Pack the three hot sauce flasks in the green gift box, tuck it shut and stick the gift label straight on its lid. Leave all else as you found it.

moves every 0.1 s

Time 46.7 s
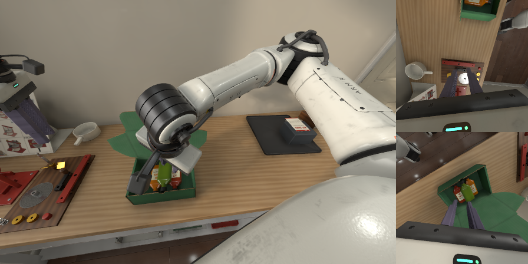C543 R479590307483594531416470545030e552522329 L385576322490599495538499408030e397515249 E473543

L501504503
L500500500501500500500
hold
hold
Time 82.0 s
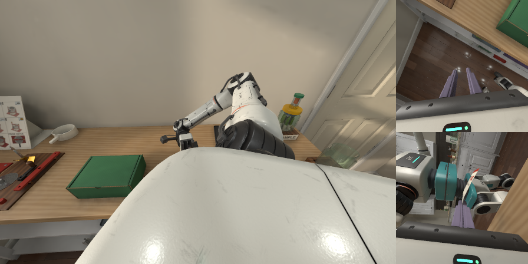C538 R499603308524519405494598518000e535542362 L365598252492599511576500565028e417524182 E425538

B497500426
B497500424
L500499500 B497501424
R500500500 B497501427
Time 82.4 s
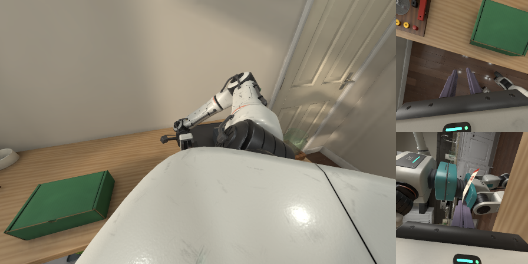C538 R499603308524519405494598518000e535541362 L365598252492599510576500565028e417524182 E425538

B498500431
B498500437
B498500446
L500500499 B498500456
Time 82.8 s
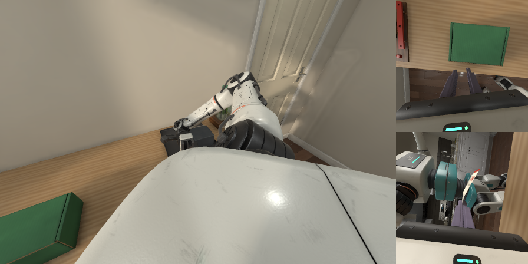C538 R499603308524519405494598518000e537541362 L365598252491599510576500565028e417524183 E425538

B499500468
R499500500 L499500499 B499500481
B501500491
L499500498 B508500486
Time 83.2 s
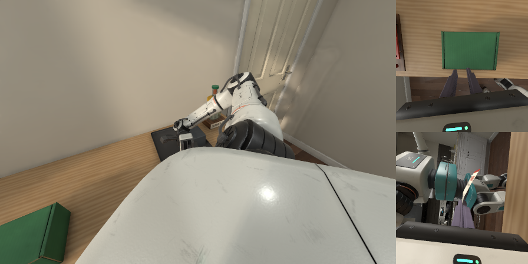C538 R498603308524519405494598518000e538542362 L365598252491599510576500565028e416524185 E425538

B519499470
L499502502500500500500 B530499454
B534499448
B531499452
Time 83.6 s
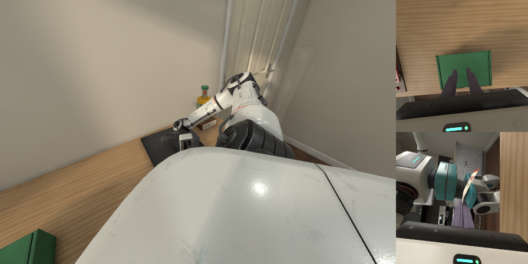C538 R499603308524519405494598518000e538542361 L365598252491599511576500565028e419524182 E425538

B522499465
B510499484
L501499498
hold
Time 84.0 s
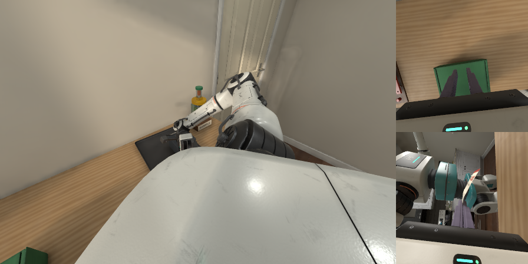C538 R498603308524519405494598518000e539542362 L365598251491599510576500565028e416524185 E425538

L500499499
R499500500
hold
hold
E501500
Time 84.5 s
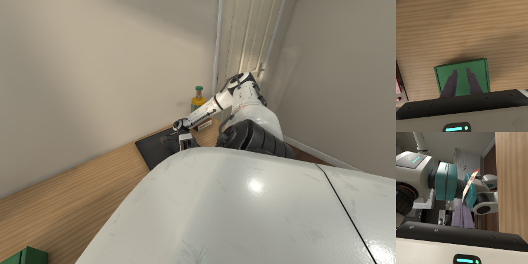C538 R498603308524519405494598518000e539542362 L365598251491599511576500565028e416524184 E425538

E514501
E537503
E568506
E598508
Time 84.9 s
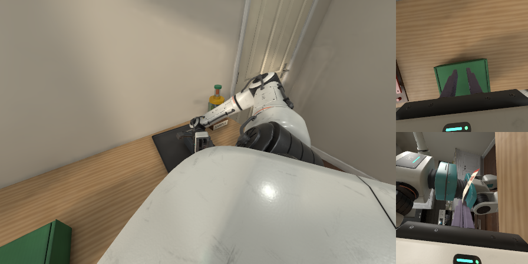C539 R512602307507519402498598519000e562541353 L371598275493599512587500550028e409523200 E435539

E625510
E645512
E657513
E660513
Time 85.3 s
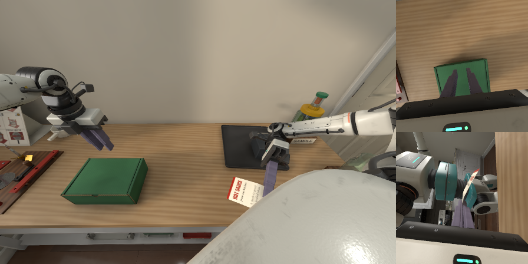C542 R556601286449519416509598517000e622540295 L422597343501599514600500490028e409522259 E471542

E655513
E641512
E619510
E591507
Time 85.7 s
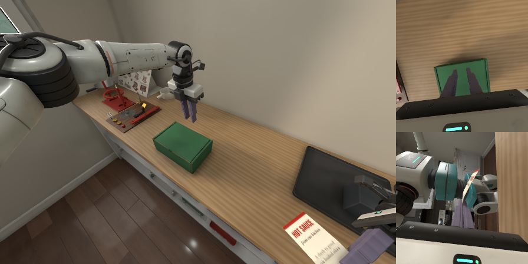C545 R578600246411519460517598509000e638539215 L500596367509599511577500436028e442521306 E505545

E557505
hold
hold
hold
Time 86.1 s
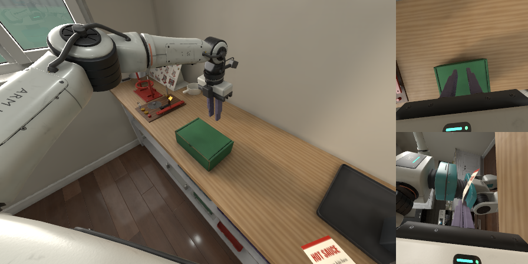C545 R579600235406519473518598506000e634539196 L519596366510599509567500426028e454521314 E513545

hold
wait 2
R490497514500504500500 L497500500
R478494529500508500500 L495500500500499500500
R468492543500512501500 L494500500
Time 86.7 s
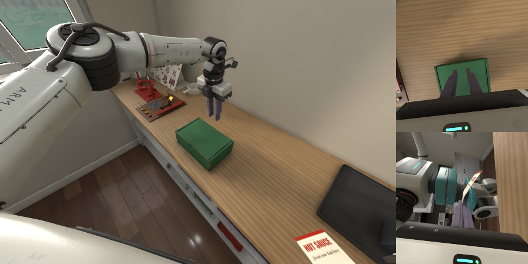C545 R575599241404519478519598505000e634540196 L518595366510599509567500426028e452521314 E514545

R463492551501514501500 L494500500500499500500
R461492555501516501500
R460492557500516501500
R460494557500517501500
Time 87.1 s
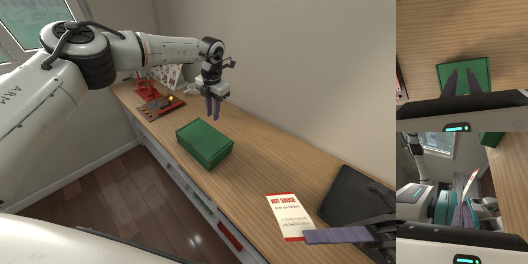C545 R558595264402518499518598502000e635545200 L517595366510599509568500426028e451520314 E514545

R461496557501517501500
R461497557501517501500
R461498557501517502500
R461500557501517502500
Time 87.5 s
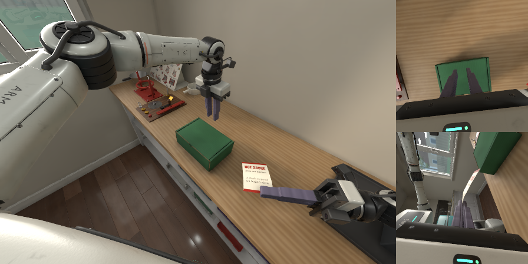C545 R541594288404515523515599499000e634556209 L517595366510599509568500426028e451520314 E514545

R462502557500516501500
R462503557500516501500e488529536
R462504557501517502500e484529539
R462507556501517502500
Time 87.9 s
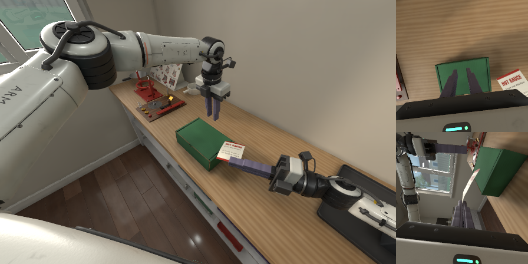C545 R524594312411512544512599496000e628570224 L517595366510599509568500426028e451520314 E514545

R463509555501517502500
R464509555501516502500
R464510553501516501500
R468511547501514501500
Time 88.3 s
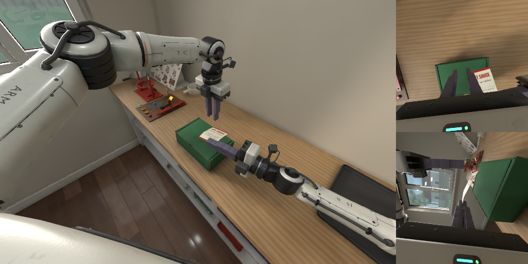C545 R508598336423508563507600495000e614583242 L517595366510599509568500426028e451520314 E514545

R474510539501512501500
R483508527500509501500
R490505516500505500500
R495503507500502500500
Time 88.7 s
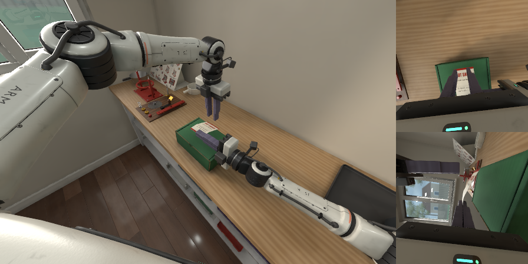C545 R500601348431507572505600495000e602590250 L517595366510599509568500426028e451520314 E514545

hold
R500501500
hold
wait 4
R499499499
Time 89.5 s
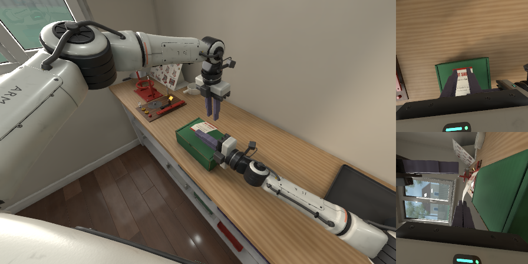C545 R499601349432507573504600495000e601591250 L517595366510599509568500426028e451520314 E514545

hold
hold
hold
R500507500
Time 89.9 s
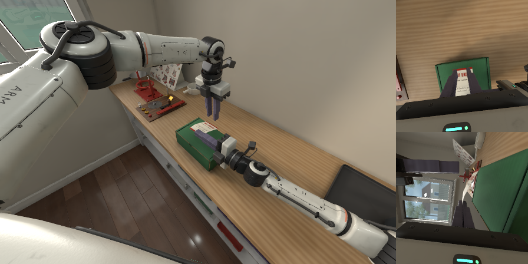C545 R499601349432507573504600495000e601590250 L517595366510599509568500426028e451520314 E514545

R500513500 L500503500
R500517500500501500500 L498517499
R500518500 L497533497
R499517500 L496542497
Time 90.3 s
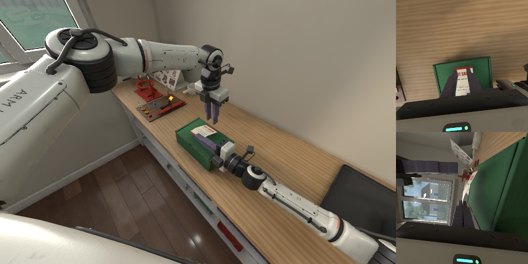C545 R499607349432507573504600495000e597596246 L516603366510599509568500426028e450523315 E514545

R500514500 L496541498
R501509500 L498532498
R500503500500500500510 L499521499
R500498500500500500509 L500510500
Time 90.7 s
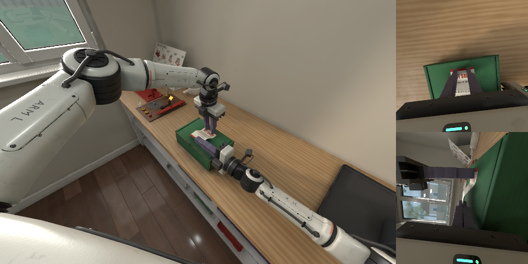C545 R499612349433507574505600495000e595599244 L515616365510599509568500426028e450530316 E514545

R499496500
hold
R498498499
hold
